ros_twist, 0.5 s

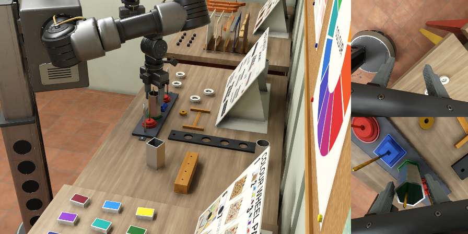R 374 -63 87, 0 0 -100, 49 -87 0, 58. L 380 389 182, 1 0 -100, 100 0 1, 56. Base. Camera 64 -1429 860, 24 82 -52, 96 -27 2

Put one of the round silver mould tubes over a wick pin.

right_twist: {linear: {x: 0.000, y: 0.001, z: 0.065}, angular: {x: 0.00, y: 0.00, z: 0.00}}
right_gripper: {position: 0.060}
left_twist: {linear: {x: 0.000, y: 0.000, z: 0.000}, angular: {x: 0.00, y: 0.00, z: 0.00}}
left_gripper: {position: 0.056}
cmd_vel: {linear: {x: 0.000, y: 0.000}, angular: {z: 0.000}}
